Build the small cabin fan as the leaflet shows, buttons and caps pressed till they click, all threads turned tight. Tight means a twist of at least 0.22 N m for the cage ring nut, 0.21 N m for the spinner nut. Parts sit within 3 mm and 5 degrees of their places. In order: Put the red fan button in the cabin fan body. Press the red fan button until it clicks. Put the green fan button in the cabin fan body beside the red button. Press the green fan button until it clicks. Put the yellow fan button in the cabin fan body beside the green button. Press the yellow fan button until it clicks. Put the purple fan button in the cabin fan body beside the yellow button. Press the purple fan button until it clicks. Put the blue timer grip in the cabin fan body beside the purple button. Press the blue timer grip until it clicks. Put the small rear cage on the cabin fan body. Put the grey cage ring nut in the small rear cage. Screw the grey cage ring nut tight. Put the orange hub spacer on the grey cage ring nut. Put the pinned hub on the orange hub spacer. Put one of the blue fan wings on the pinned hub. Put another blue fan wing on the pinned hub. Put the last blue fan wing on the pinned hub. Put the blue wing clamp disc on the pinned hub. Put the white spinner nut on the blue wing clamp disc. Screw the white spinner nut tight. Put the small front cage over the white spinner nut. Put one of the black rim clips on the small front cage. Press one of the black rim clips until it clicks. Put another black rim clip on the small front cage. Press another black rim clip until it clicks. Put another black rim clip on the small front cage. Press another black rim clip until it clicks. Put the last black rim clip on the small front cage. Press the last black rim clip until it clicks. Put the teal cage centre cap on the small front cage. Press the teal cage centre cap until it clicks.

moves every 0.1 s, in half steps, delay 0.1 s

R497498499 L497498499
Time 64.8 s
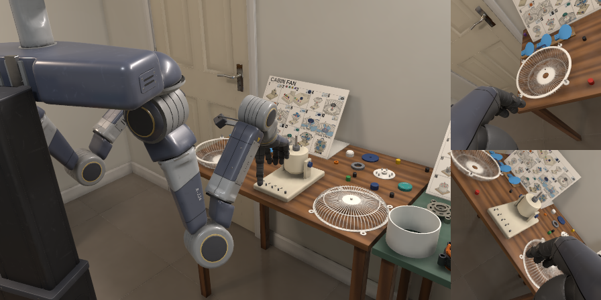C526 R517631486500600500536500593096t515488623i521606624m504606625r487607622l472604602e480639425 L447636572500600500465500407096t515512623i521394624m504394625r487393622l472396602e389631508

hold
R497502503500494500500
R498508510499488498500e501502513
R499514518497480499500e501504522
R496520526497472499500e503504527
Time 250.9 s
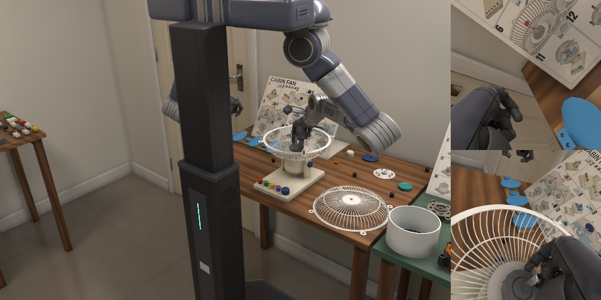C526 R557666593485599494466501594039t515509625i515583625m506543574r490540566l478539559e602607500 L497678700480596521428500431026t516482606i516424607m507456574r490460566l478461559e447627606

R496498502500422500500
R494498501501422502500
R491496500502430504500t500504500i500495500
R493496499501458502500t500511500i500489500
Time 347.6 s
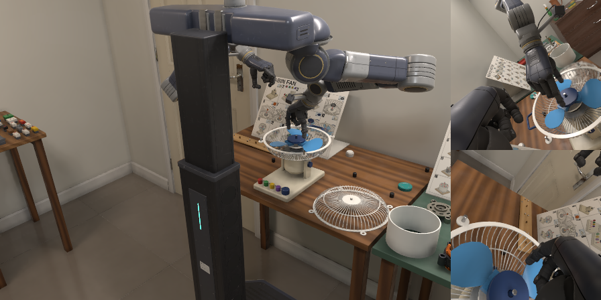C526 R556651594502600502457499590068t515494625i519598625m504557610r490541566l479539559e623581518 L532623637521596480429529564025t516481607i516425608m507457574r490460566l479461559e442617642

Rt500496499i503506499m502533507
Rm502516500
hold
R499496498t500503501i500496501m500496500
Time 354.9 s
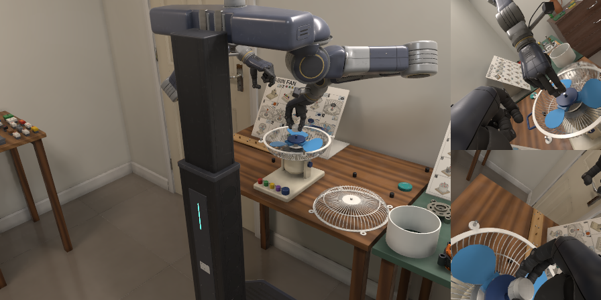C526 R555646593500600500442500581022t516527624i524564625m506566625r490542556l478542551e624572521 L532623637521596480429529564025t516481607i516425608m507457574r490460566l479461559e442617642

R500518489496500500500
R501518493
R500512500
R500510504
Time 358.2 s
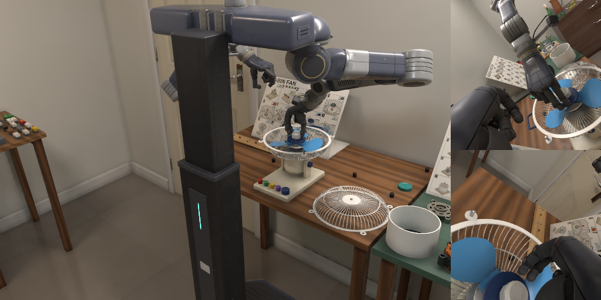C526 R555654596501600499442501581040t510517624i523572625m506572625r490540566l479539559e624580523 L532623637521596480429529564025t516481607i516425608m507457574r490460566l479461559e442617642

R468498492501500502500t506510499
R489496465t507513499e501494471
R514496437t505514499
R518498461t501503500
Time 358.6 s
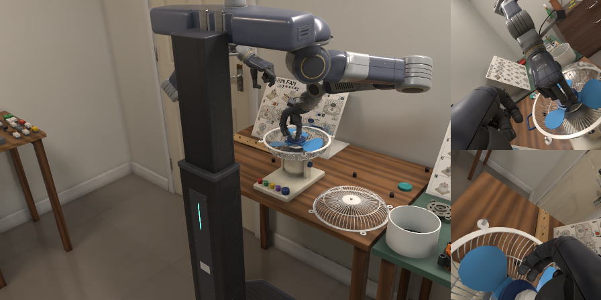C526 R552654590500600500442500581032t516525624i523572625m506572625r490540566l478539560e623580516 L532623637521596480429529564025t516481607i516425608m507457574r490460566l479461559e442617642

R512500503t499496501
R530502528t498494501m500495499
R548502536
R551500521t499498500m499493498
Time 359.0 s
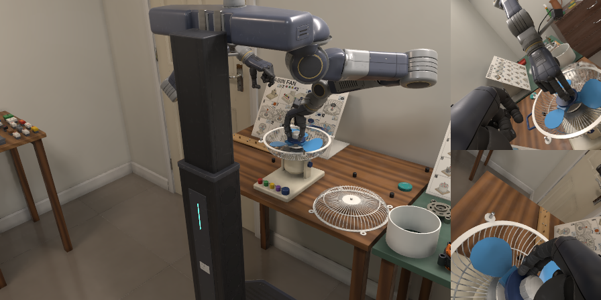C526 R557654591499600500442500581037t516523625i524573626m507576626r490540566l478539560e624573519 L532623637521596480429529564025t516481607i516425608m507457574r490460566l479461559e442617642

R536500506
R492500521i499494499m499500500
R452500541i500493499m500502501
R456500524
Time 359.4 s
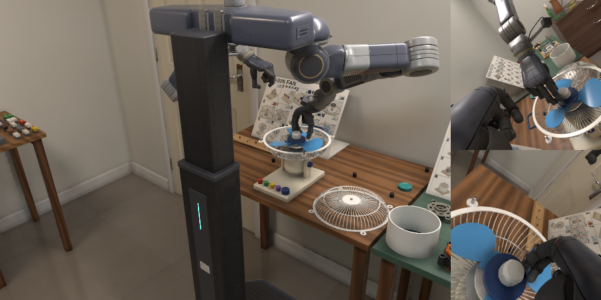C526 R559654596500600500442500581035t515522625i523573625m506571625r490540566l478539560e624575525 L532623637521596480429529564025t516481607i516425608m507457574r490460566l479461559e442617642

R479500492i500500501
R481498478i500501500
R472498477t506505500i500501500e498514496
R468498488
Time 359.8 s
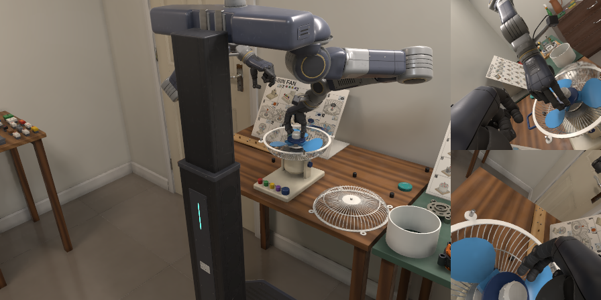C526 R555654596500600500442500581040t510517625i524572625m506572625r490540566l478539560e624578525 L532623637521596480429529564025t516481607i516425608m507457574r490460566l479461559e442617642

R471498493t508508499
R494498466t506511499
R516498436t504511498
R520498461t500503500
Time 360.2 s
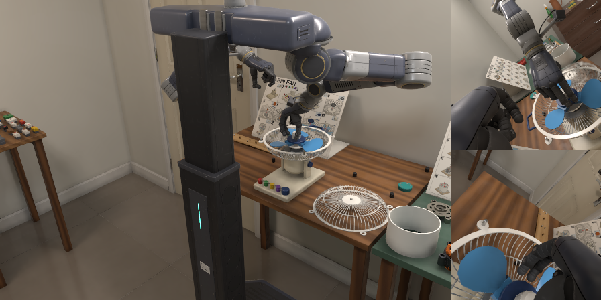C526 R552654590500600500442500581034t518523624i524572625m506572625r490540566l478539560e624578517 L532623637521596480429529564025t516481607i516425608m507457574r490460566l479461559e442617642

R514500502t497498500
R530502528t497496501m500495499
R548502536m499495498
R552500523m499493498
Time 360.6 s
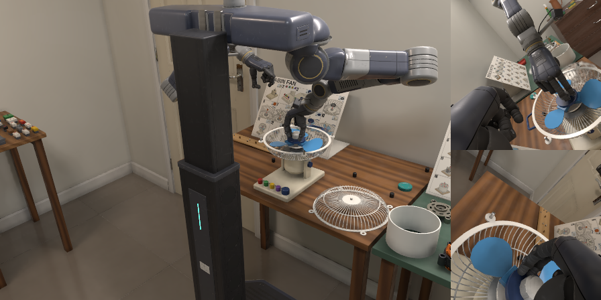C526 R557654591499600500442500581037t516522624i524573625m507577626r490540566l478539560e624572520 L532623637521596480429529564025t516481607i516425608m507457574r490460566l479461559e442617642

R541500504e500454504
R524500494i498494500m500500501e501472497
R509500492i499492499e499492498
Ri499491499e500498500
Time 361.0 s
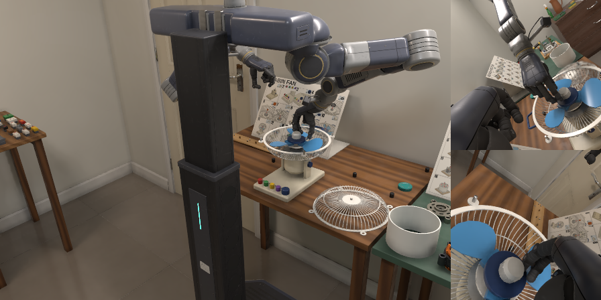C526 R564654593500600500442500582038t515521625i524577626m506572625r490540566l478539560e624566520 L532623637521596480429529564025t516481607i516425608m507457574r490460566l479461559e442617642

Ri499491499m500501500
Ri500490499
hold
R498500495i501492498
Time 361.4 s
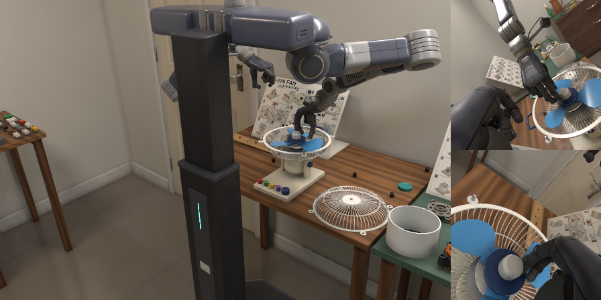C526 R564654593500600500442500582037t515521625i523573626m506572625r490540566l478539560e624566520 L532623637521596480429529564025t516481607i516425608m507457574r490460566l479461559e442617642

hold
R481500506i500493498
R451500533i500494499
R440498537
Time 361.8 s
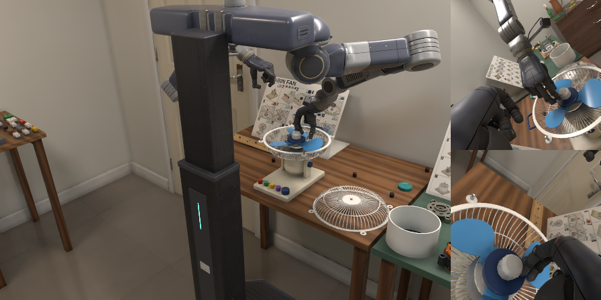C526 R562654595500600500443500582033t515521625i523566624m506572625r490540566l478539560e624570524 L532623637521596480429529564025t516481607i516425608m507457574r490460566l479461559e442617642

R461498511i501502501
R480500485i501505501
R479500477t503506499i500506501
R473498483
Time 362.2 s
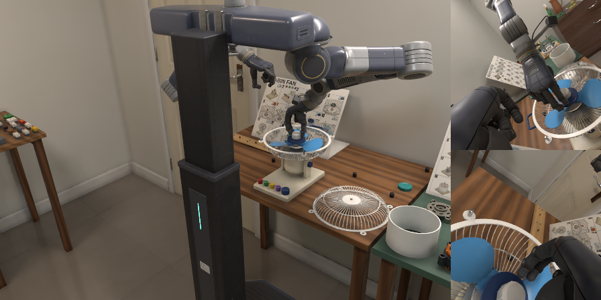C526 R555654596500600500442501582039t512517625i524569625m506572625r490540566l478539560e624576525 L532623637521596480429529564025t516481607i516425608m507457574r490460566l479461559e442617642

R468498497t505507499
R477496488t506509499
R502496451t505511499e501486452
R520498441t502509499e502468436
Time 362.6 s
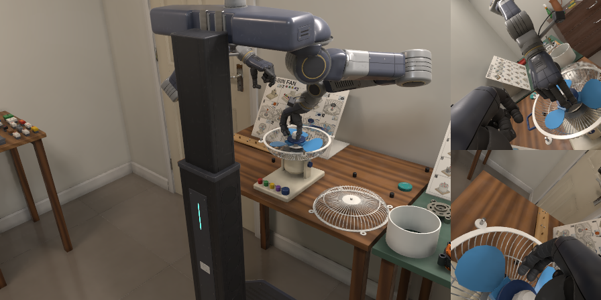C526 R551654592500600500442500581036t516521624i523572625m506573625r490540566l478539560e624578521 L532623637521596480429529564025t516481607i516425608m507457574r490460566l479461559e442617642

R516500478t499500500e501478478
R518502516t498497501e504476520
R538502536t498496501m499495499e505450537
R554502533m499494498e501438528
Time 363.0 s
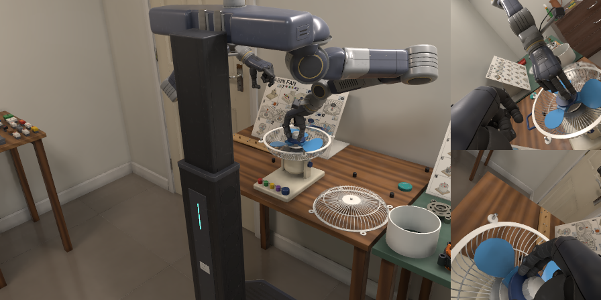C526 R555654590499600500442499581036t516523624i523572625m507577626r490540566l478539560e624571521 L532622637521596480429529564025t516481607i516425608m507457574r490460566l479461559e442617642

R548500514t499499500m499493498e500448509 Le496494502
R520500511m500498500e499480513
R472500532i499493499m500501501
R449500538i500494499
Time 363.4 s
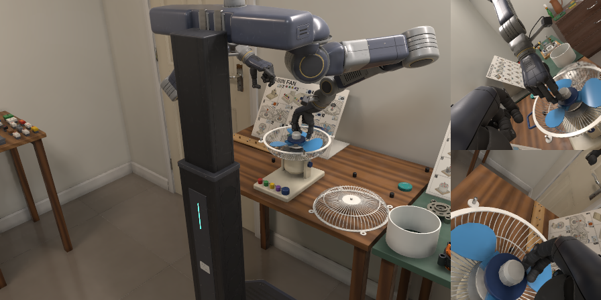C526 R561654595500600500442500581036t515522624i524574625m506571625r490540566l478539560e624568526 L532623637521596480429529564025t516481607i516425608m507457574r490460566l479461559e442617642

R465500511i500499500
R482498484
R479498477t504505500
R472498482t506505500i500501500
